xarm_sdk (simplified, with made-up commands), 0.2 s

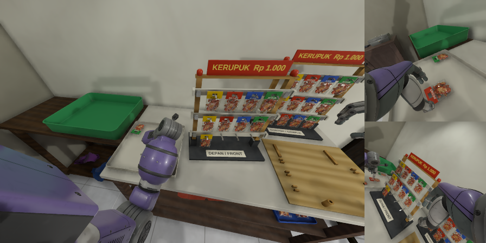R 615 -242 1043, 23 36 -91, 48 77 42, 30, tips 15 24 124, 21 69 125, 3 69 125, -12 70 121. L 462 353 791, 28 9 -96, 30 -95 0, 56, tips 14 -11 124, 24 -82 125, 7 -82 125, -10 -40 66. Base. Head 29 40. Camera 175 42 1271, 67 37 -64, 49 -87 0
right.set_servo_cartesian([615.5, -241.8, 1043.1, 155.0, 0.2, 148.1])
right.set_gripper_position(266)
right.move_thumb(14.7, 24.3, 124.0)
right.move_index(21.0, 69.2, 125.1)
right.move_middle(3.5, 69.5, 125.3)
right.move_ring(-12.3, 69.8, 121.4)
left.set_servo_cartesian([461.5, 352.7, 791.4, 179.9, -16.9, 17.7])
left.set_gripper_position(498)
left.move_thumb(14.4, -11.1, 124.0)
left.move_index(23.8, -82.3, 125.0)
left.move_middle(6.7, -82.4, 125.2)
left.move_ring(-9.9, -40.4, 65.9)
base.move(0.0, 0.0, 0.0)
head.move(29.3, 40.1)

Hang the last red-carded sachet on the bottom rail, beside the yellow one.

right.set_servo_cartesian([615.6, -242.0, 1042.8, 155.0, 0.2, 148.1])
right.move_thumb(14.6, 23.5, 124.0)
right.move_index(21.0, 69.9, 125.6)
right.move_middle(3.5, 69.6, 125.3)
right.move_ring(-12.8, 69.7, 122.0)
left.set_servo_cartesian([461.1, 353.0, 791.5, 179.9, -16.9, 18.0])
left.set_gripper_position(500)
left.move_thumb(14.4, -10.9, 124.0)
left.move_index(23.8, -81.6, 125.0)
left.move_middle(6.6, -82.1, 125.3)
left.move_ring(-9.9, -40.4, 65.5)
base.move(0.1, -0.1, 0.0)
head.move(29.3, 40.0)
